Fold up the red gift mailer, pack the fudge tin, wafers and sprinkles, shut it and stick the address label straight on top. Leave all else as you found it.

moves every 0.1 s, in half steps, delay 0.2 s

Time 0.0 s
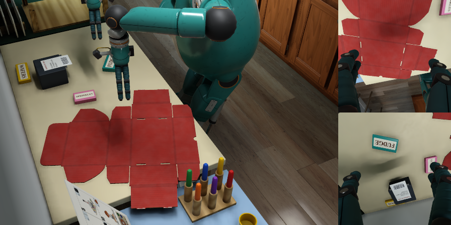C542 R427704606500600500514500401126t500425646i512574647m488574647e434659679 L460700514499600500487500599126t500575645i512426647m488426647e532635492

hold
R500512500501500498500e496520499 L500510500501500498500e496522494
R500532500e487558493 L499530502501500496500e487590476
R498550499501500496500e480588491 L497548501e480646467
R499550497e478590490 L494550500e480650474
R500540500499500502500e480578491 L499542497e486624487
R501530503e482568490 L502532501e488604492
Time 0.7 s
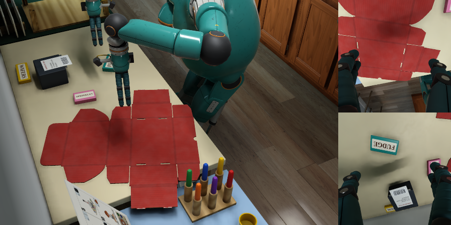C542 R427712606503600501514500401126t500425646i512574647m488574647e431670678 L460709514501600501487500599126t500575645i512426647m488426647e530652488

R499514502501500504500e485552488 L502516501499500502500e487582495
R500498500e493524489 L500500500499500504500e492544497
R501494498499500502500
hold
hold
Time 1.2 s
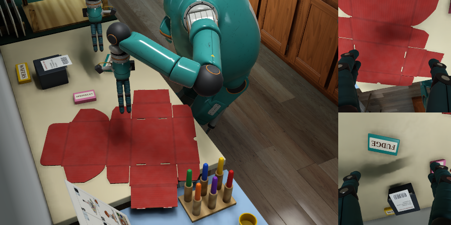C542 R427717606500600501514501401126t500425646i512574647m488574647e427687675 L460714514499600500486500599126t500575645i512426647m488426647e526678486

hold
hold
hold
hold
L500500500
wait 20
Rt500505500i500495500m500495500 Lt500495500i500505500m500505500
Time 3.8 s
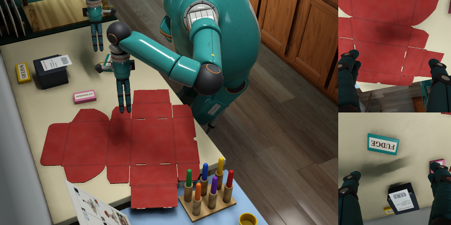C542 R427717606500600500514500401126t500425646i512574647m488574647e427686675 L460714514499600500487500599126t500575645i512426647m488426647e526678486

Rt500512500i500488500m500488500 Lt500488500i500512500m500512500
Lt500488500i500512500m500512500
Rt500510499i500490499m500490499 Lt500490500i500511500m500511500
Rt500507500i500489500m500489500 Lt500493500i500511500m500511500
Rt500506500i500489500m500489500 Lt500495500i500511500m500511500
Rt500506500i500488500m500488500 Lt500495500i500511500m500511500
Rt500506500i500490500m500490500 Lt500494500i500510500m500510500
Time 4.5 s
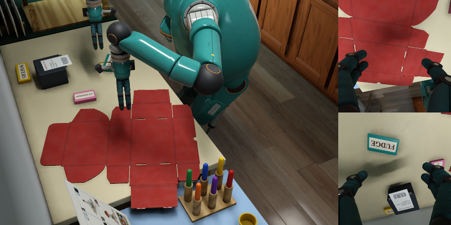C542 R427717606500600500514500401104t500439646i512560647m488560647e427686675 L460714514499600500487500599104t500561646i512440647m488440647e526678486

Rt500507500i500495500m500495500 Lt500492500i500504500m500504500
Rt500508500i500496500m500496500 Lt500492500i500504500m500504500
Rt500503500i500499500m500499500 Li500500499m500500499
Rt500506500i500491499m500491499 Lt500494500i500508500m500508500
Rt500501500i500499500m500499500 Lt500499500i500501500m500501500
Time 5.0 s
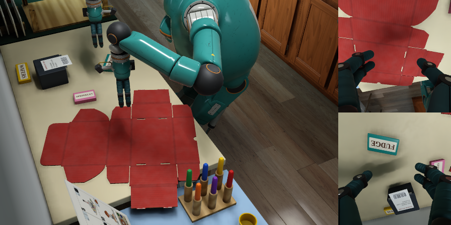C542 R427717606500600500514500401081t500448646i512546647m488546647e427686675 L460714514499600500487500599081t500552646i512454647m488454647e526678486

Rt500501500i500499500m500499500 Lt500497499
Rt500512499i500493500m500493500 Lt500490499i500508499m500508499
Rt500502500i500502500m500502500 Lt500498500i500499500m500499500
Rt500508500i500496500m500496500 Lt500501500
Rt500496500i500505500m500505500
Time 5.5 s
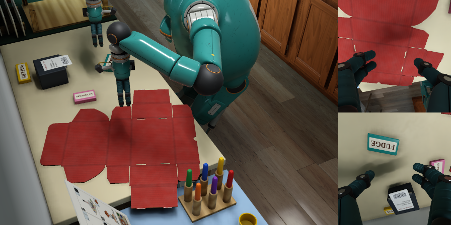C542 R427717606500600500514500401070t500455646i512541647m488541647e427686675 L460714514499600500487500599069t500544645i512458647m488458647e526678486

hold
hold
hold
hold
R498502495497500501500
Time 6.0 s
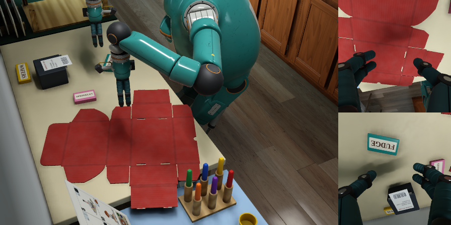C542 R427717606500600500514500401071t500455646i512543647m488543647e427686675 L460714514499600500487500599071t500545645i512456647m488456647e526678486

R496506488492500504500
R496510482489502507500
R493510477485502507500
R492512470482500509500e501506509
R489514464479500512500e500506513
R486512461475500512500e500512513
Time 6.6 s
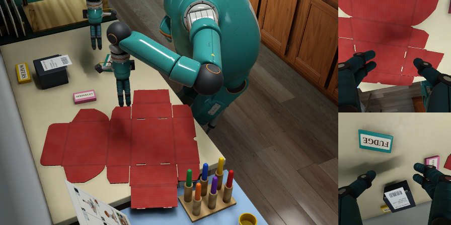C542 R426719602496600492513493401071t500455646i512543647m488543647e428688676 L460714514499600500487500599071t500545645i512456647m488456647e526678486

R483510458470500513500e501518515
R480504453467500516500e503518516
R479502450464502517500e502520518
R477496450462502518500e504522520
R473488450457502519500e504524525
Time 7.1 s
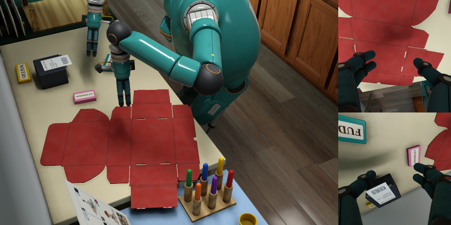C542 R422721590484593468515470406071t500455646i512543647m488543647e428692679 L460714514499600500487500599071t500545645i512456647m488456647e526678486

R470480453455502520500e505524527
R468476459452502521500e508528530
R466466465452502523500e510526533
R467460474452502523500e509528535
R470456483450498523500e512530538
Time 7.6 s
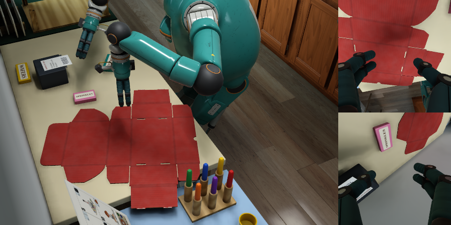C542 R413717576468568435522438425071t500455646i512543647m488543647e429698686 L460714514499600500487500599071t500545645i512456647m488456647e526678486

R475454491451494525500e513530541
R487452500453490526500e515530541
R502458505457486527500e518530540
R520460509462478531500e517524538
R540468512469470534500e517518538
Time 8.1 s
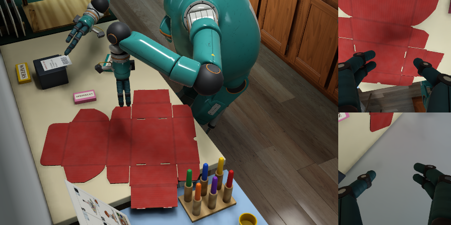C542 R406704571460524411541418460071t500455646i512543647m488543647e432705696 L460714514499600500487500599071t500545645i512456647m488456647e526678486

R557478512478466539500e514512532
R575484509486460546500e509502524
R588498508494454553500e502492520
R597510506502450562500e494478511
R601526508510446569500e486466504
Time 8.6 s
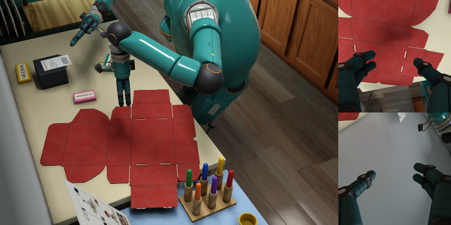C542 R420695574486490401573432497071t500455646i512543647m488543647e436709705 L460714514499600500487500599071t500545645i512456647m488456647e527677486

R595542514514446575500e482454496
R581556522518446581500e480444491
R563566533523444584500e477434486
R538578543528446584500e478430484
R511578553530448583500e483426483
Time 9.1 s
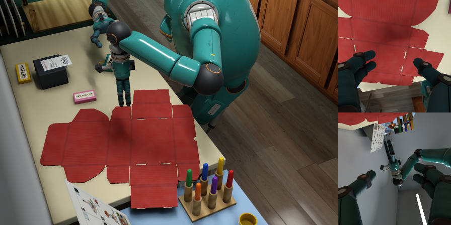C542 R447704578538508408592489537071t500455646i512543647m488543647e432699706 L460714514499600500487500599071t500545645i512456647m488456647e527677486

R485572561532450577500
R465566568534454571500
R450554571537460564500
R436540573537464557500
R430526573537470553500e500448489
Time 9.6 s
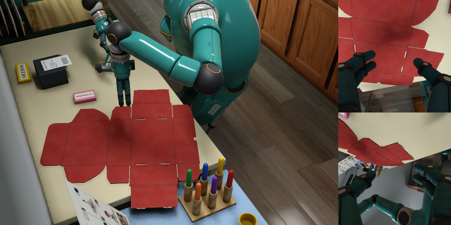C542 R448726594548566442553530579071t500455646i512543647m488543647e428680702 L460714514499600500487500599071t500545645i512456647m488456647e527677486

R429512569534474548500e501458492
R430500562534478542500
R436492556530484536500
R442488550527486531500
R451486542524490523500
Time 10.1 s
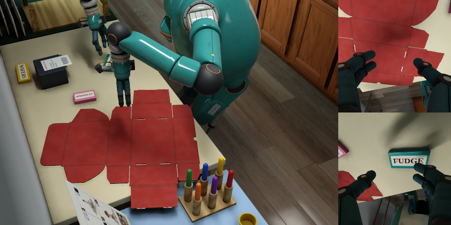C542 R428733615519596480515517597071t500455646i512543647m488543647e428666700 L460714514499600500487500599071t500545645i512456647m488456647e526678486

R461486533519494519500
R473488522512496515500
R485492514507496509500
R494496506
R499500502502500501500
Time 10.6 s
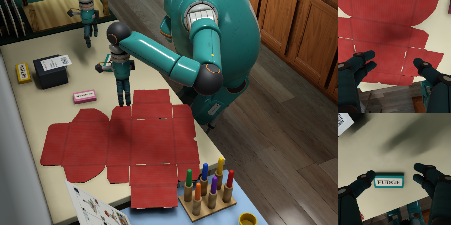C542 R415730626498600500505500600071t500455646i512543647m488543647e429658698 L460714514499600500487500599071t500545645i512456647m488456647e526678486

hold
hold
hold
L499502502
L497504503
L492506504502500501500e496504501
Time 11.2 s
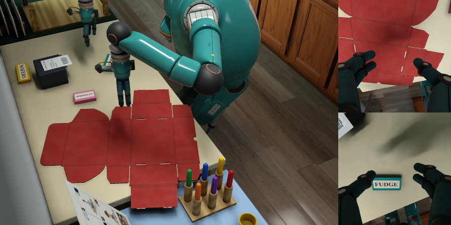C542 R414729627496600502504498600071t500455646i512543647m488543647e429657698 L460714514499600500487500599071t500545645i512456647m488456647e526678486

L489508507506500500500e489514500
L485512512508500501500e485516501
L482516515508498501500e487514500
L477518517508498501500e483516500
L474518520508500501500e474522502
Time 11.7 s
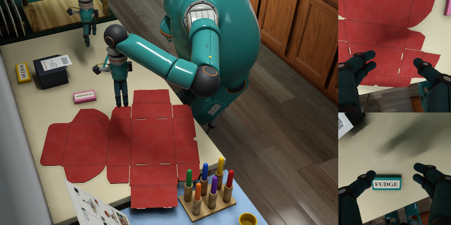C542 R414729627496600502504498600071t500455646i512543647m488543647e429657698 L457716516499600504487496599071t500545645i512456647m488456647e524679486

L472520526510500501500e469520504
L468524531511500500500e467520503
L464520536510502501500e462516506
L463522540511502500500e459518507
L460520543511502500500e454514509
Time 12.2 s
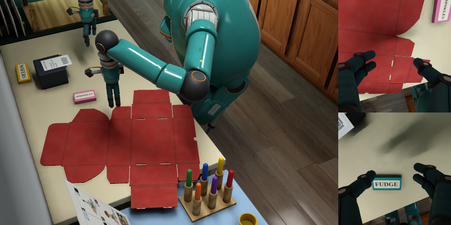C542 R414729627496600502504498600071t500455646i512543647m488543647e429657698 L450721522499599512486488598071t500545645i512456647m488456647e517684486

L458522549511504500500e452510511
L458520553508506501500e449506514
L459516556506506500500e446502515
L459516558504506499500e443498518
L459514556503506499500e442492520
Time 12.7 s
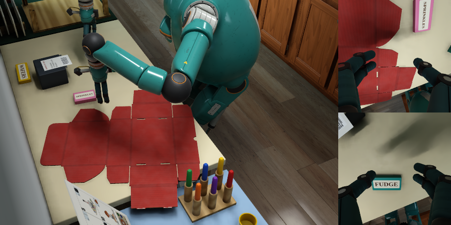C542 R414729627496600502504498600071t500455646i512543647m488543647e429657698 L438727537500598522490478597071t500545645i512456647m488456647e504688489

L462510554500506500500e443484523
L464512553498506499500e445482523
L465508551496508501500e447476524
L469506546493508502500e448472526
L471502541493506502500e452466528
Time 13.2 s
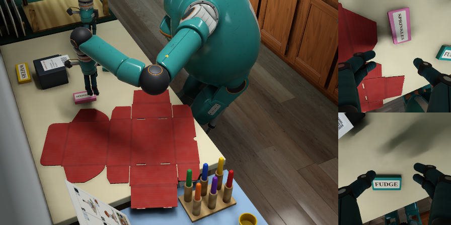C542 R414729627496600502504498600071t500455646i512543647m488543647e429657698 L428731551503597523495478597071t500545645i512456647m488456647e487685495

L473502535491504501500e457464527
L475500529489504502500e464462525
L476498521488504504500e465462528
L477496517490504505500e469462527
L478496514490502505500e474464525
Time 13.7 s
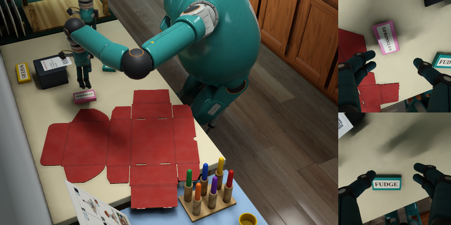C542 R414729627497600502504498600071t500455646i512543647m488543647e429657698 L420732562503599514501486599071t500545645i512456647m488456647e474676503

L480494508490502505500e479464522
L483496505490500505500e485468518
L484494503490500503500e488470517
L487494500492500504500e488476517
L490494499492500504500e495482509
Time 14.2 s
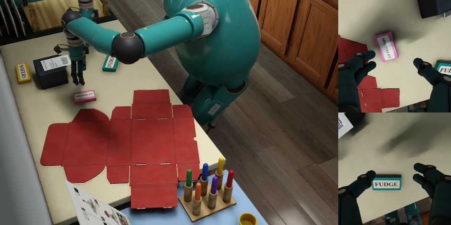C542 R414729627496600502504498600071t500455646i512543647m488543647e429657698 L414731565499600504503496600071t500545645i512456647m488456647e467666510

L494496500e495486509
L496498501497500501500
hold
L500500500
hold
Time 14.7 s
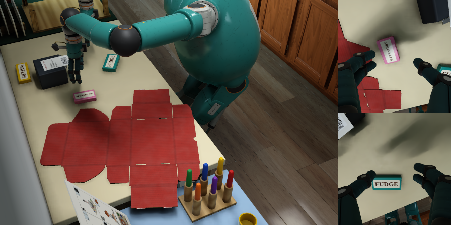C542 R414729627496600502504498600071t500455646i512543647m488543647e429657698 L412729565496600498503502600071t500545645i512456647m488456647e465661513

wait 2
B499501500
B498504500
B496507501
B494511502
B492514502
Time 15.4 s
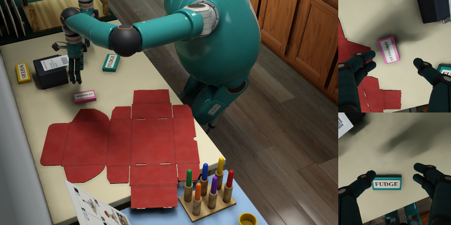C542 R414729626497600502504498600071t500455646i512543647m488543647e430657698 L412729564496600498503502600071t500545645i512456647m488456647e466661512

B490517502
B489520503
B487524503
B485526503
B484528503
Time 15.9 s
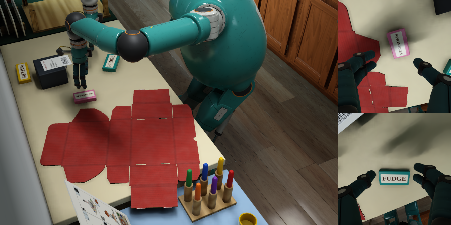C542 R419729619497600502503498600071t500455646i512543647m488543647e435657689 L417729557496600498503502600071t500545645i512456647m488456647e473661504

B483530504
B482532504
B481534505
B480536505
B479537505
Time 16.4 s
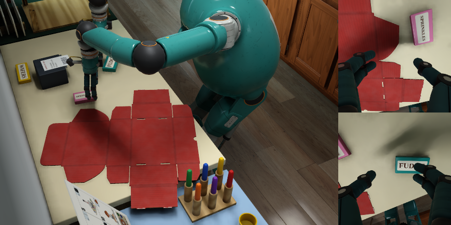C542 R431729601496600502502498600071t500455646i512543647m488543647e445657673 L431729539496600498501502600071t500545645i512456647m488456647e485661488

B479537504
L500500500 B478538505
B478538505
B479538505
B479538505
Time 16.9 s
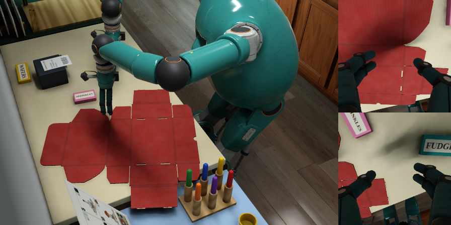C542 R446729581496600502500498600071t500455646i512543647m488543647e459657653 L447729518496600498499502600071t500545645i512456647m488456647e503661469

B479537505
B479536504
B481534504
B482533504
B482531504
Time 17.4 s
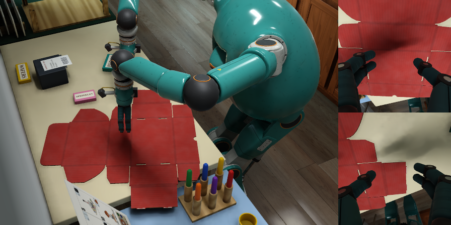C542 R462729560496600502498498600071t500455646i512543647m488543647e473657632 L463729498496600498497502600071t500545645i512456647m488456647e520661449

B483529504
B485527504
B487524503
B488521503
B490518502
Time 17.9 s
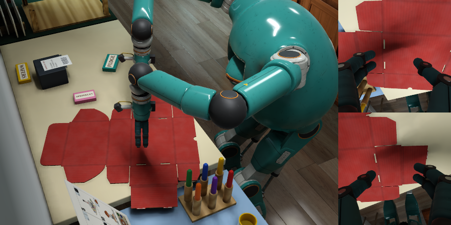C542 R475729543496600502496498600071t500455646i512543647m488543647e485657616 L477729481496600498496502600071t500545645i512456647m488456647e535661433

B492515502
B493511501
B495508501
B497505501
hold
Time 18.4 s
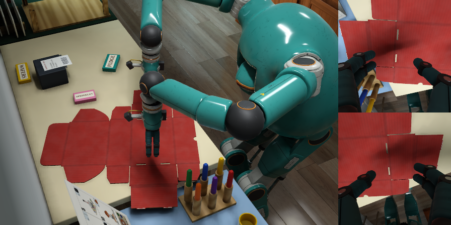C542 R482729534496600502496498600071t500455646i512543647m488543647e491657607 L485729472496600498495502600071t500545645i512456647m488456647e543661425

hold
R499506502 L497506501
R497538501 L498536499
R496572499 L497570497
R496588501 L495588496
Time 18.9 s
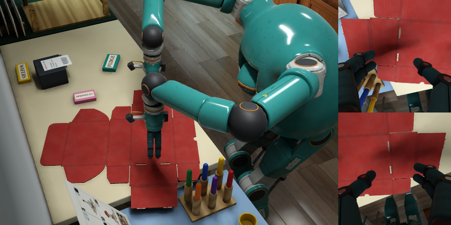C542 R483729533496600502495498600071t500455646i512543647m488543647e492657606 L486729471496600498495502600071t500545645i512456647m488456647e544661424

R496584501 L493582495
R497562501 L496560499
R500536500 L500534500
R500526500 L502524501
R500524500 L501522498
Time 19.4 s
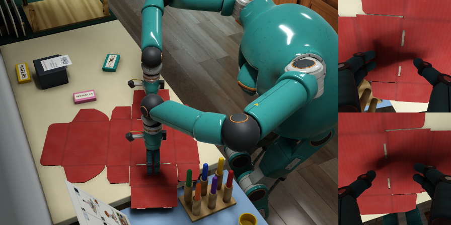C542 R482750533497600502495498600071t500455646i512543647m488543647e490669604 L484749470497600498495502600071t500545645i512456647m488456647e541671425

R500514500 L500514500
hold
hold
R494508506t500499500 L499510504
R489508513500496500500 L499510510498496499500t500502501
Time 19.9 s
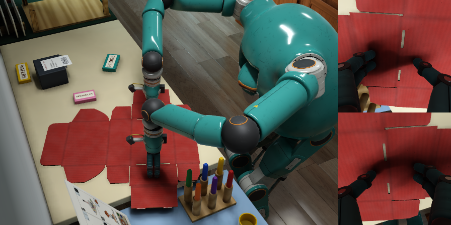C542 R482754533496600502495498600071t500456645i512543647m488544646e490671603 L485752470496600498495501600071t500544645i512456647m488456646e541673425

R482508521500494500500 L499510521498492499500
R477508528500492500500m500502501 L498510529498492499500t500505501
R474508533502490501500m500504501e503494522 L499510534498492499500t500507501m500502500e480498521
R473508535502490501500i500501500 L498510535498490499500t500508501
R473508535500490500500t500502500m500506501 L500510536498490499500t500509501
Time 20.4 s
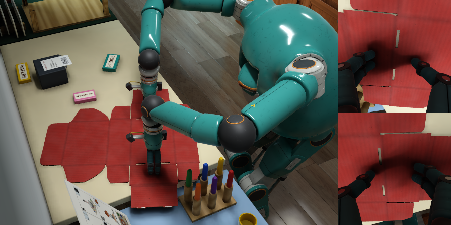C542 R479754537497600501490498599071t500454645i512543646m488540646e491671606 L484752475497600499490501600067t500540645i512456647m488455647e539674426

R475508536500490500500t500503500m500506501 L500510536498490499500t500510501m500502500
R478508533500492500500 L499510534496490499500
R479508529500492500500m500507501 L498510529496492499500t500508500
R484508522t500502501m500508501 L501510522498494499500
R488506515499496502500t500505496i500496494m500501495 L502508513t500501498i500504494m500504494
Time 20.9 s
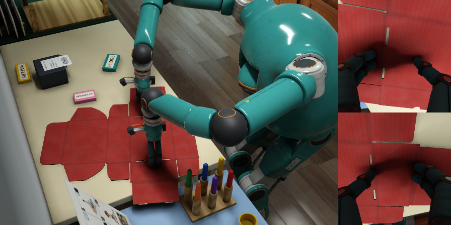C542 R473754545497600501482498598071t500455645i512544646m488540646e492670613 L484752484497600498481501598072t500546646i512456647m488457647e535673431

R494494511t500509491i500488484m500492485 L502494507t500492492i500512484m500512484
R497478509t500511485i500488485m500490485 L500478500t500488488m500511485
R497466516t500510488i500490490m500490490 L501466485t500486486i500510490m500510490
R493470532498500499500t500507492i500497497m500497496 L505472468503500499500t500489491i500503497m500503497
R489486551497500497500i500496499m500497499 L508486448504500499500t500493495i500503499m500504499
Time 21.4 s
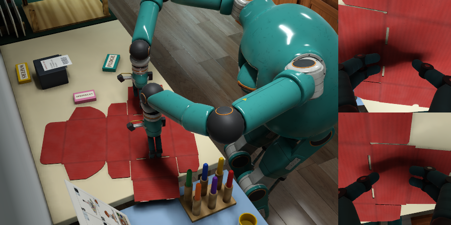C542 R471751549496600501479498598049t500465634i512531632m488532633e492669616 L484749486497600498479501598053t500538637i512468633m488469632e533673433

R483502566495500496500t500503499m500496499 L509502431504500499500t500496498i500503499
R479508571493500495500t500500504i500496499m500495499 L511508426507500498500t500498503i500505499m500504499
R479508573493500495500t500507500i500489496m500488496e525494555 L513508426507500498500t500494501i500511496m500511496
R481508574495500496500t500502499i500499500m500499500e528492554 L514508424507500498500t500498499i500501500m500501500
R479508571494498498500t500501498 L511508426506500500500
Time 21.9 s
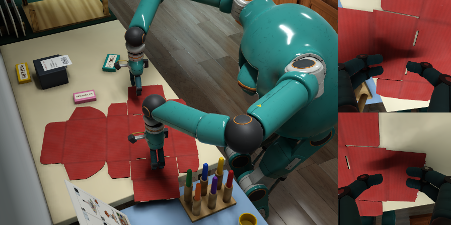C542 R467749565499600496479503598038t500471631i512526630m488526630e497667630 L487747469498600503479497598038t500529631i512474630m488474630e543671423

R481508572494500498500 L511510427506500500500
R481506567494500498500 L509508433506500500500t500501500
R488504540 L506504458
R497502514
hold
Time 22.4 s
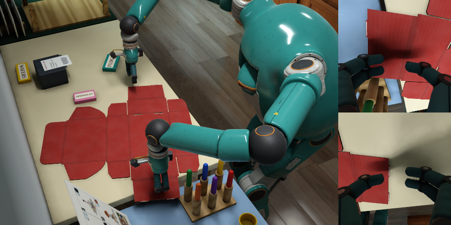C542 R462751584501600491479509597035t500473629i512526630m488525630e504667644 L490749450498600509479491597035t500527629i512474630m488475630e555671414

R500502500
R503502497 L499500497
R517504487501506498500 L493502483501506498500
R534506476501510498500 L488504466501510498500
R540506470500512500500 L486508461500512500500
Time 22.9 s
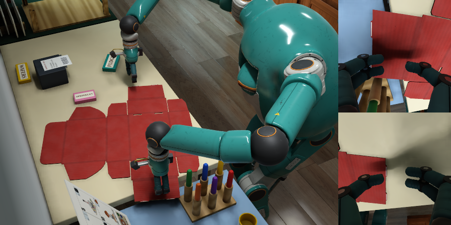C542 R462751584502600491479509597035t500473629i512526630m488526630e505667644 L489749448498600509480491598036t500527629i512474630m488474630e556671413

R540508471500512500500 L487512466500512500500
R529516478501508498500 L492518480e492504504
R518526485501504498500 L496524492498502499500
R510528491 L498524499
R504524495 L499522502
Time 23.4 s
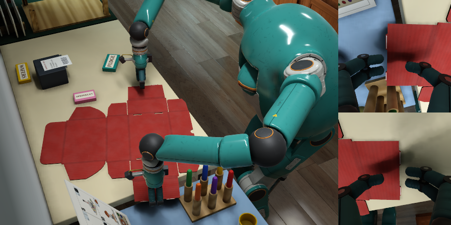C542 R472754577502600492489509599035t500473629i512526630m488526630e504668643 L487753440500600509488491599036t500527629i512474630m488474630e555673414

R501516498 L501514503
hold
L500500500
hold
R500502500
R503502497i500501501m500501501 L501500504
R505504491e496494492 L501500509
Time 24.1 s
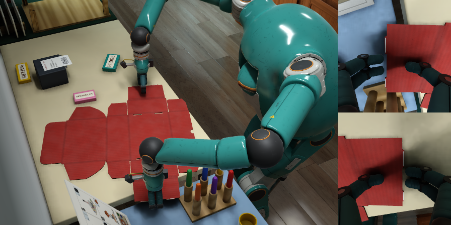C542 R473758576502600492489508599035t500473629i512526630m488525630e503670642 L487757441500600508489492599036t500527629i512474630m488474630e554674415

R508504490 L503500510
R508504490m500501501 L503502510
R510504491 L503502510
R510504489 L503500510
R508506490 L501500509m500501500
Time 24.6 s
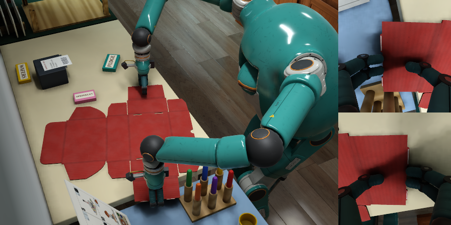C542 R474758574501600492489508599036t500473629i512527630m488527630e502669641 L487757443500600508489492599036t500527629i512474630m488474630e554674415

hold
Ri500497500m500497500 Li500503499m500503499
R504506495 Li500504499m500504499
Rm500496500 L501500504502502501500m500505499
R506500494i500496500 L502496505i500505499
R509494493 L502492507m500506499
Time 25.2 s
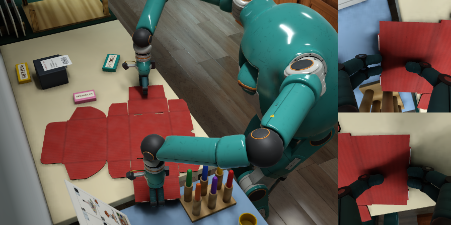C542 R474758573501600492489508599038t500473629i512529631m488529631e502670640 L487757443500600508488492599039t500527629i512471631m488471631e554674415

R501492496i500495500m500495500 L502488511500498500500i500506499
R492492499498498499500i500494500 L502490518m500507498
R483494505498496499500i500493499m500493499 L503494522502496501500i500507498
R478496509499494502500 L503498529502494501500m500507497
R473498512499492502500i500492497m500492497 L504498531502492501500m500508497
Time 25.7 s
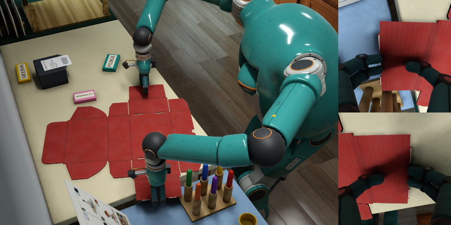C542 R474757574502600492489508599039t500473629i512529632m488529632e503669641 L488755444500600508488492599039t500527629i512472631m488472632e555673414

R473498512498492499500i500492497m500492497 L505498534502492501500i500508498
R475498510498492499500i500492497 L503500533502494501500m500508497
R476496509497492501500i500492497m500492497 L502500530502494501500i500508497m500509497
R482496502497494501500i500492497m500492496 L502500526i500508497
R488498498i500491496m500491496 L501498522500498500500i500508497m500509496
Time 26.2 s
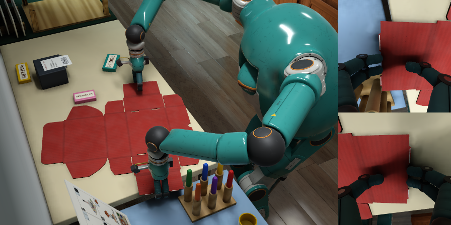C542 R468757578503600493483508598038t500473629i512528632m488528632e503670642 L490755449499600508482492598038t500527629i512472631m488472631e555673414

L500498517i500508497
R499498491498498499500 L499500515503500499500
L498500512m500509496
Li500508497
R502496488m500491496 L498498512m500509496
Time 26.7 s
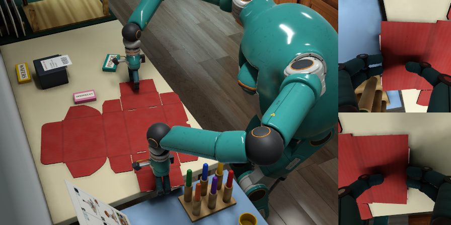C542 R465757581502600492480508598037t500473629i512527631m488527631e503670642 L491755452499600507479493597037t500527630i512473631m488473631e554673415

R505490487i500491497 L495490513i500509497
R506480483 L495480515
R505474479 L496476518
R506474477 L495474521m500510496
R507474475496498501500 L494474523506502502500
